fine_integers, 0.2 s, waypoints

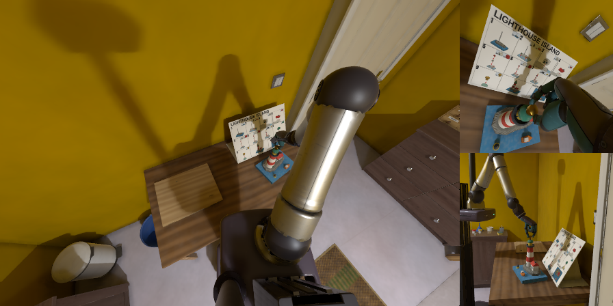R 526 -141 1049, 0 0 -100, 100 7 0, 4, tips 4 33 123, 25 59 125, 7 44 70, -10 41 62, -22 40 56. Base. Camera 14 150 1752, 56 -3 -83, -5 -100 0
52588,-14107,104866,-21368,-22970,14,368,358,3314,12339,2474,5934,12535,694,4430,6959,-978,4071,6224,-2150,4036,5601,0,0,0

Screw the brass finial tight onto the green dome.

52512,-14131,104869,-21346,-23048,-139,0,1764,4209,12042,1877,4952,12128,696,4434,6864,-983,4071,6200,-2104,4042,5563,-60,-36,-2
